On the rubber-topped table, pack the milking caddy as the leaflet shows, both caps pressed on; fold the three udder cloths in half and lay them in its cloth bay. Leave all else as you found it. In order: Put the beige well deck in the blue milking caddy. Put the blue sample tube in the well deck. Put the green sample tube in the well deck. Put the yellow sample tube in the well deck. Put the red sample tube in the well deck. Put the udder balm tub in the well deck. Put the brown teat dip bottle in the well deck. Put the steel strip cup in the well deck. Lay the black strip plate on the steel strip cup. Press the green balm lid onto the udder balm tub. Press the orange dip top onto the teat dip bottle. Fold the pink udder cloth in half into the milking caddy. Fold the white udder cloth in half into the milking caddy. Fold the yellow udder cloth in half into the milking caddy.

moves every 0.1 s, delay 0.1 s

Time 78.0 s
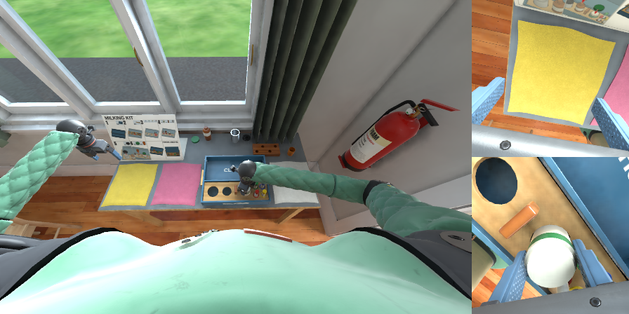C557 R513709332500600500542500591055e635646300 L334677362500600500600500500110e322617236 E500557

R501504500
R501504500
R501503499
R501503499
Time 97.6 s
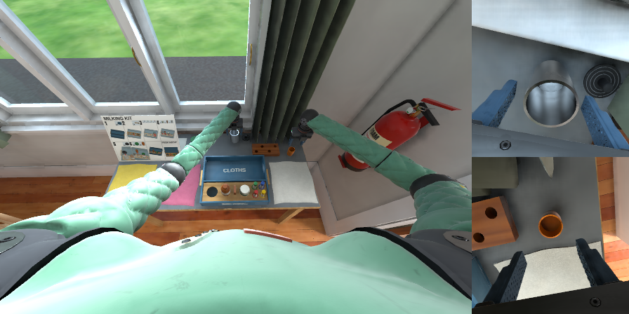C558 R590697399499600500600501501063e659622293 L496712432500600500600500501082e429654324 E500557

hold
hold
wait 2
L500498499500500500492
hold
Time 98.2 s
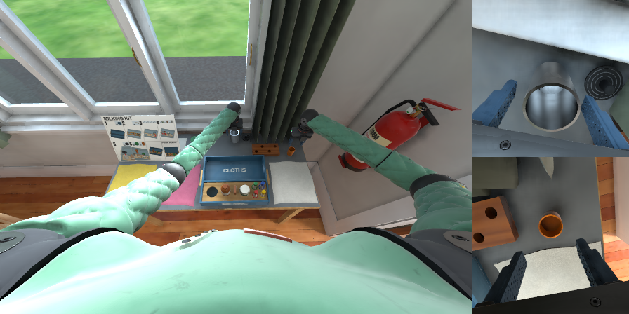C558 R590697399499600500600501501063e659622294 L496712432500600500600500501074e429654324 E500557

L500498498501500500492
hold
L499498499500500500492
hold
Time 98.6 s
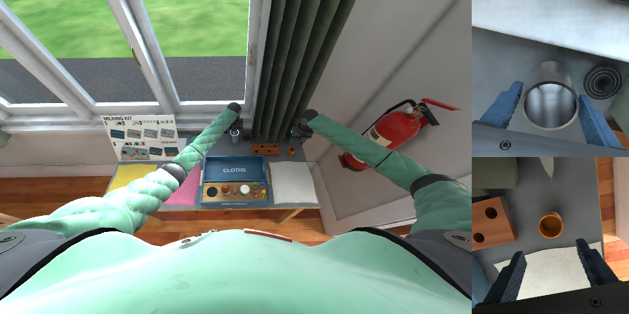C558 R590697399499600500600501501063e659622294 L496712432500600500600500501060e429655323 E500557

L499498499500500500492
hold
hold
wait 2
L499490499e502493508
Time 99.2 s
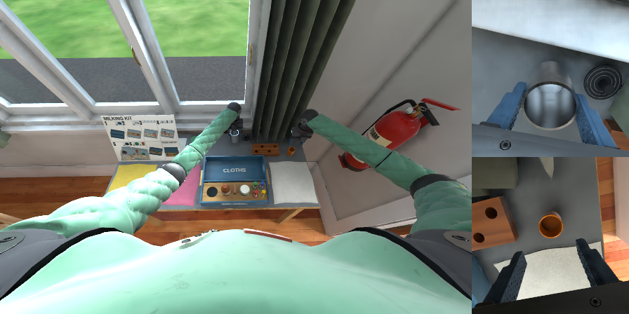C558 R590697399499600500600501501063e659622293 L496712432500600500600500501060e429655323 E500557

L499481499
L499474499
L499472498
L498469496500501500500
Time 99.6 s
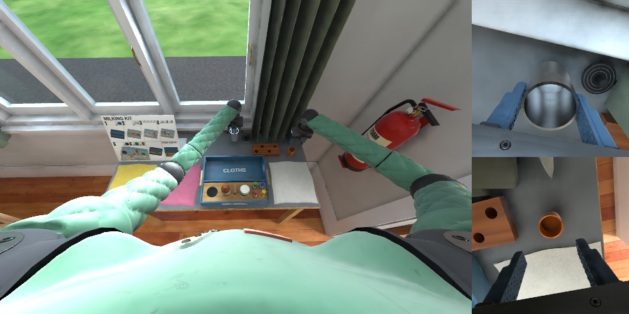C558 R590697399499600500600501501063e659622293 L496703432500600500600500501060e426653325 E500557

L497469491500503500500
L494476478500507500500
L489484465500511500500
L485492455499514500500
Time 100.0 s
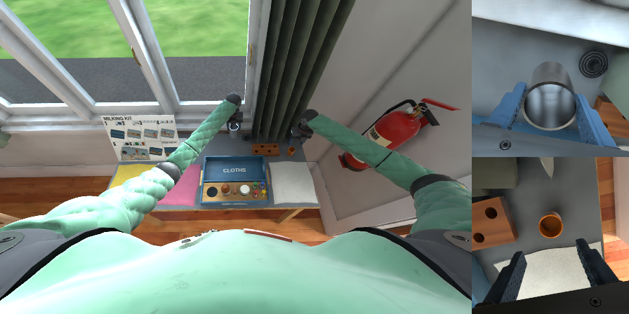C558 R590697399499600500600501501063e658622293 L494694425500600501600500493060e419656320 E500557

L485497452499515500500
L485500450499515500500
L485500450499515500500e468507478
L485500450500516500500
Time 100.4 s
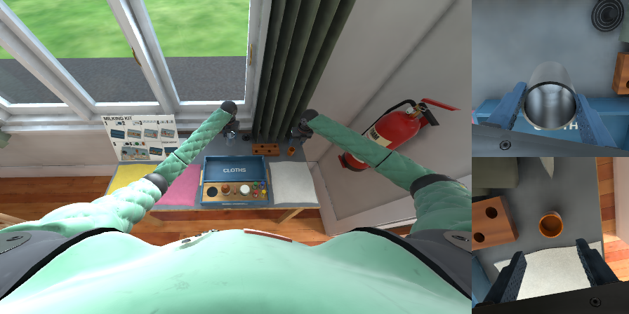C558 R591697399499600500600501501063e659622294 L488692405500600501596500472060e404660309 E500557

L485500450499516500500
L485500450499516500500
L485500450499516500500
L485500450499515500500
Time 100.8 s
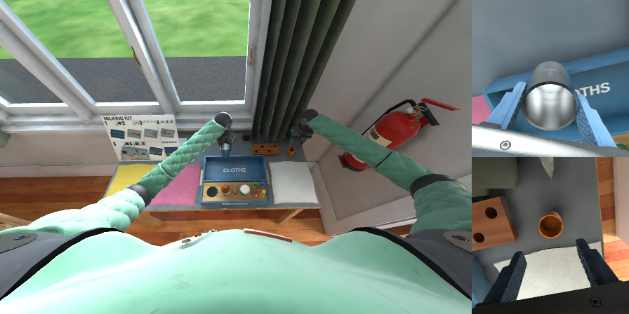C558 R591697400499600500600501501063e659622294 L482692382500600501585501447060e389662298 E500557

L484500451500515500500
L485500451500516500500
L485500450499516500500
L485500451499515500500
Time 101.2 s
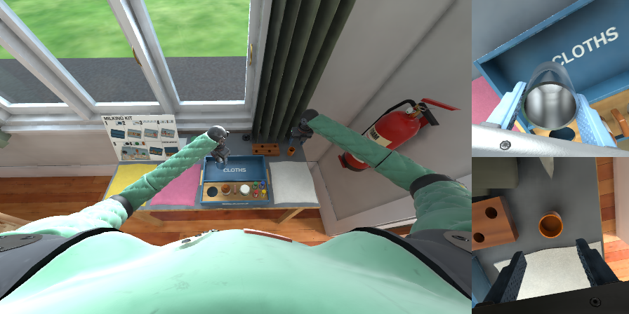C558 R591697400499600500600501501063e659622294 L476692364500600501573501431060e375660287 E500557

L484500450499515500500
L485500450499516500500
L485500453500515499500
L487502458500513499500
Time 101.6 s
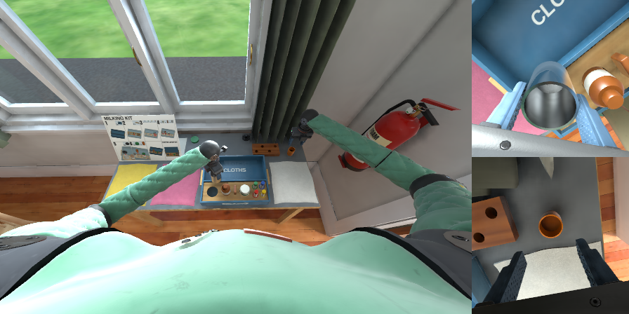C558 R591697400499600500600501501063e659622294 L469693340500600501552501415060e361655277 E500557

L489505466499510500500
L494509479499506500500
L498510493500503500500
L499507498
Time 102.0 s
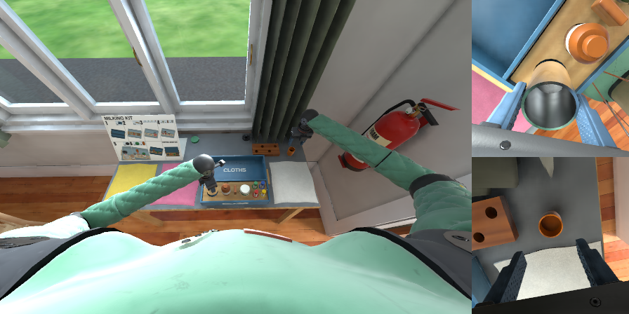C557 R591697400499600500600501501063e659622295 L467696331500600500544500410060e356653272 E500557

hold
hold
hold
hold
hold
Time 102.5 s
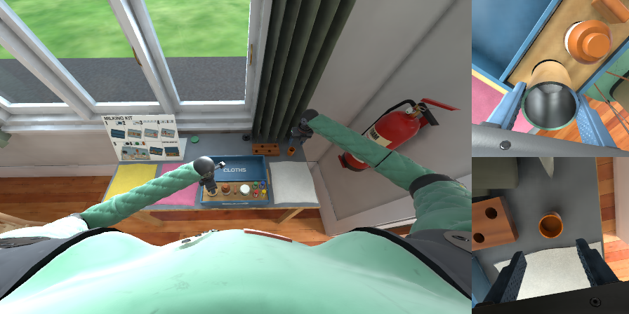C558 R591697400499600500600501501063e659622295 L467697331500600500543500410060e356653271 E500557

L498501500
L498503500
L498504499
L498504498
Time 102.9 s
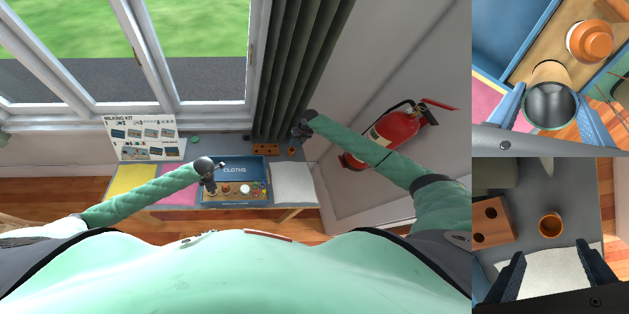C558 R591697400499600500600501501063e659622295 L466699331500600500543500410060e356653271 E500557

L499504499
L499504499
L499503499
L499503499
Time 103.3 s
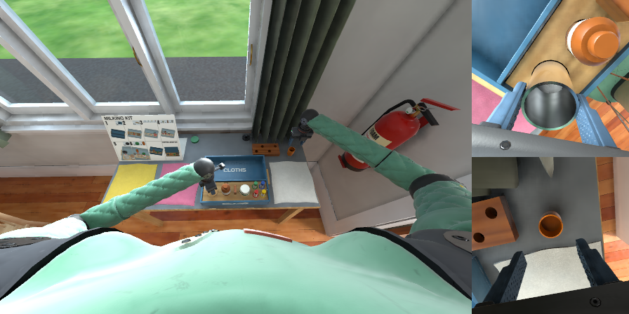C558 R591697400499600500600501501063e659622295 L466701331500600500543500410060e355653270 E500557

L499504499
L499504499
L499504499
L499504499
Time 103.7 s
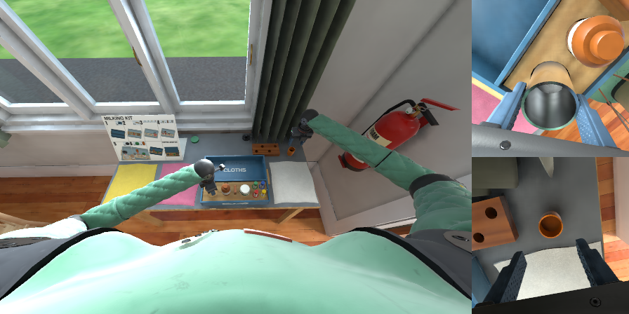C558 R591697400499600500600501501063e659622295 L466704331500600500543500410060e356653270 E500557

L499504500
L500504500
L500504499
L499504499
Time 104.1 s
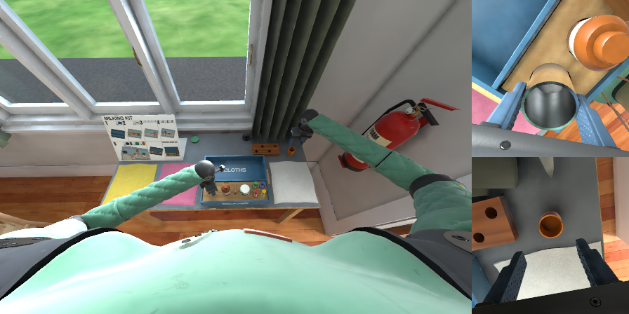C558 R591697400499600500600501501063e659622295 L466706331500600500543500410060e356654269 E500557

L499503499
L499504499
L499504499
L499504499
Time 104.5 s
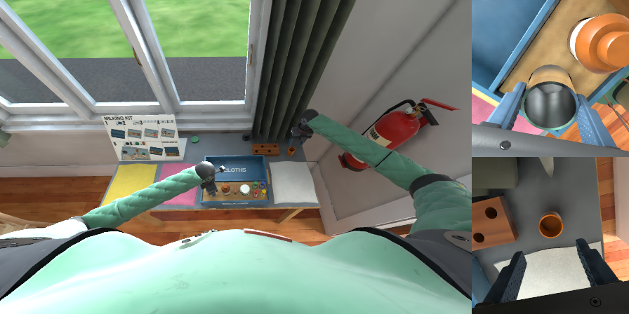C558 R591697400499600500600501501063e659622295 L466708331500600500543500410060e356654269 E500557

L499504499
L499504499
L500504499
L499499499
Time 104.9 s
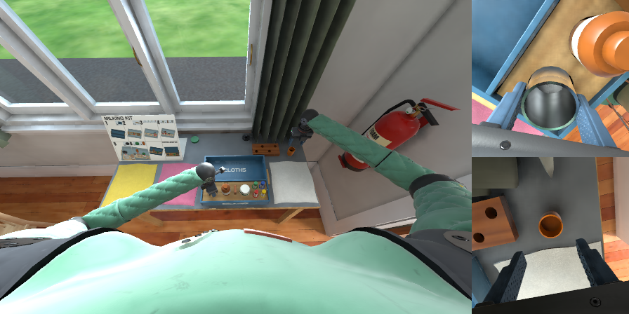C557 R591697400499600500600501501063e659622295 L466710331500600500543500410060e356654268 E500557

hold
hold
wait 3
L500499499500500500510
hold
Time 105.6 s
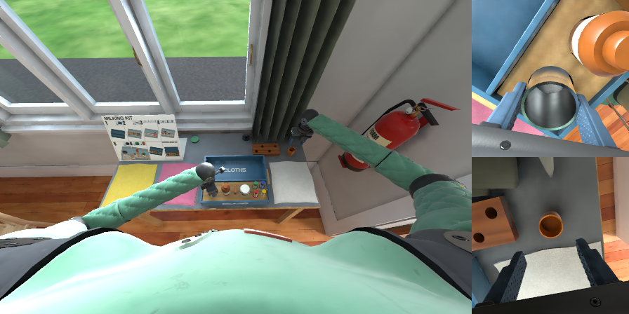C557 R591697400499600500600501501063e659622295 L466710331500600500543500410060e356654268 E500557

hold
hold
hold
hold
L499491499
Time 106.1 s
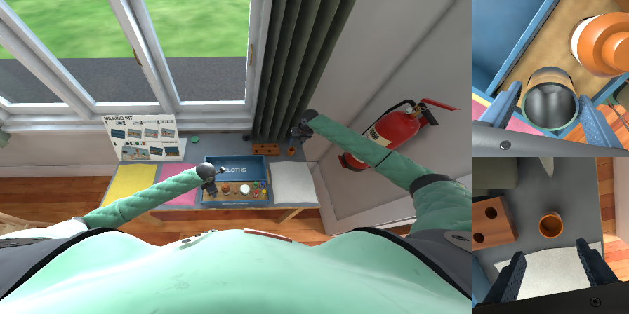C558 R591697400499600500600501501063e659622295 L466710331500600500543500410070e356654268 E500557

L499482499
L499474499
L500471501
L504473511501501499500
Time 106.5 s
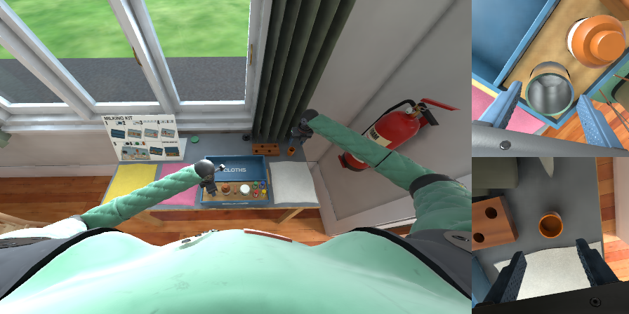C557 R591697400499600500600501501063e659622295 L466700331500600500543500410070e356653271 E500557

L508479522501502497496
L512489533501503496500
L516498541502504495493
L518502545503504495500
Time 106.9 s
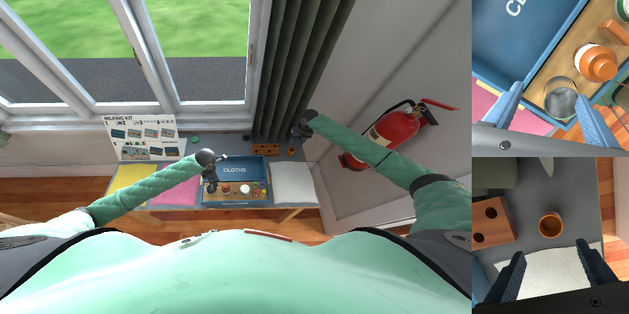C558 R591697400499600500600501501063e659622295 L472695345505600502539500408063e361654280 E500557

L518502544502504495497
L518502544502504495500
L517502544503504495497
L517501544503504495500
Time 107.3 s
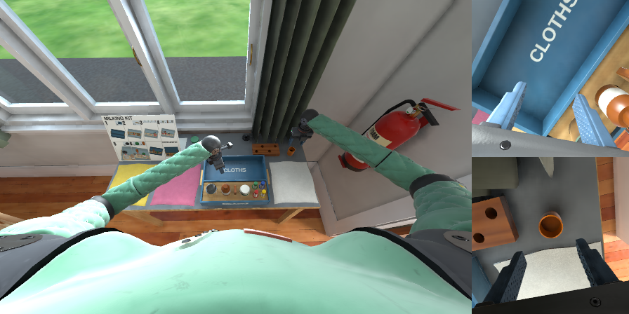C558 R591697400499600500600501501063e659622294 L481697367513599505532500405057e369655290 E500557

L518501545502504494497
L518501545502504494500
L517502544502504495497
L518501543502504495500
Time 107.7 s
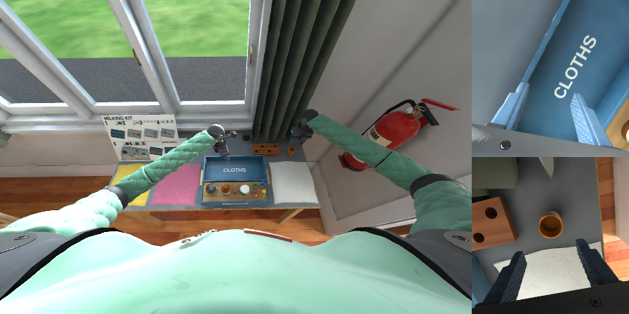C558 R591697400499600500600501501063e659622294 L489698386521598505526499403051e379655301 E500557

L517501543502504494497
L517501543502504494500
L518501544502504494497
L518501544502504495500
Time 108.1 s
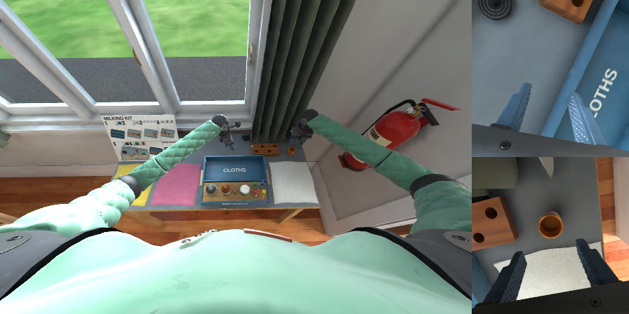C558 R591697400499600500600501501063e659622294 L496699403529596506521499402045e389653311 E500557

L518501544502504495497
L518501544502504494500
L517502542502504494500
L517504540502504495500
